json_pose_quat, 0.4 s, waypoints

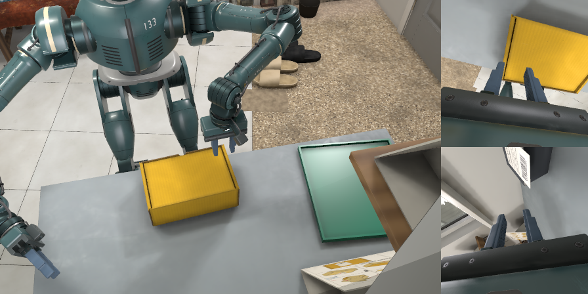R 704 -289 894, 79 55 -27, -34 2 -94, 30. L 492 180 934, 0 -1 -100, 0 -100 1, 35. Base. Camera 1163 2 1824, -60 15 -79, 25 97 -1
{"right": {"position": [0.704, -0.289, 0.894], "rotation": [0.561, -0.665, 0.440, -0.220], "gripper": 0.030}, "left": {"position": [0.492, 0.180, 0.934], "rotation": [0.003, 1.000, 0.002, -0.001], "gripper": 0.035}, "base": [0.000, 0.000, 0.000]}

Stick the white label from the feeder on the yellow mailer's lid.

{"right": {"position": [0.704, -0.288, 0.894]}, "base": [0.020, -0.036, 0.004]}
